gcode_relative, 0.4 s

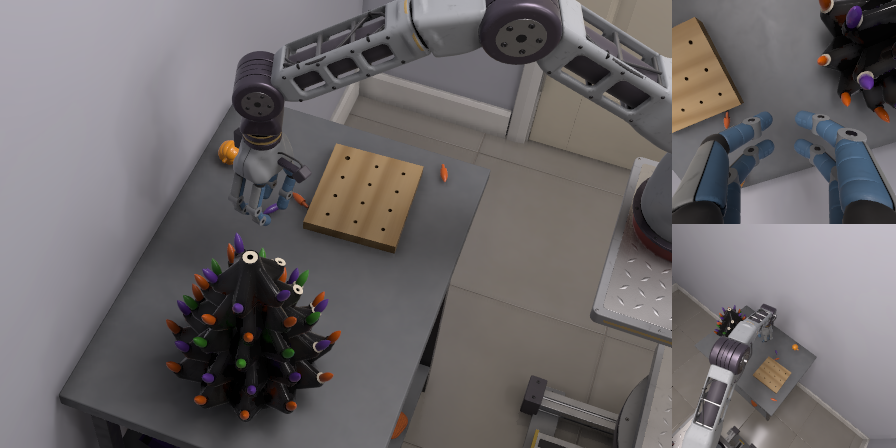R 928 247 141, -5 5 -100, 29 96 4, 24, tips 18 -20 147, 18 20 147, -18 20 146, -18 -20 146. Camera 486 1271 1545, 18 -58 -79, -93 -35 4

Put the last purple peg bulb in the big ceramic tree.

G91 G1 X11.1 Y-23.1 Z-19.6 A-0.7 B0.3 C-31.9 S24.4
